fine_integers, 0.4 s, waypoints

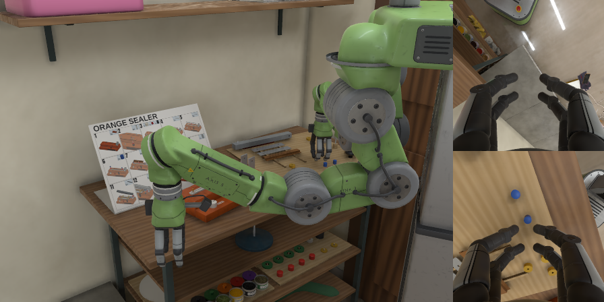R 284 -528 53, 0 1 -100, -50 87 1, 22, tips 18 -23 146, 18 16 145, -18 15 145, -18 -15 145. L 423 359 144, 0 0 -100, -43 90 0, 35, tips 18 25 147, 18 -25 147, -18 -25 147, -18 25 147. Base. Camera -12 1027 716, 38 -84 -38, -91 -41 -1
28372,-52788,5257,-8120,30290,116,2221,1831,-2266,14576,1842,1554,14542,-1842,1536,14509,-1842,-1480,14510,42254,35887,14448,-6892,30649,42,3465,1842,2541,14659,1842,-2524,14676,-1842,-2523,14676,-1842,2530,14675,0,0,0

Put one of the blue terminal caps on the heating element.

27820,-53305,4582,-7868,30409,9,2598,1830,-2090,14716,1842,2055,14642,-1842,2036,14609,-1842,-2080,14609,42287,35924,14415,-6893,30656,49,3507,1842,2596,14666,1842,-2557,14694,-1842,-2556,14693,-1842,2562,14693,-10,-19,-2
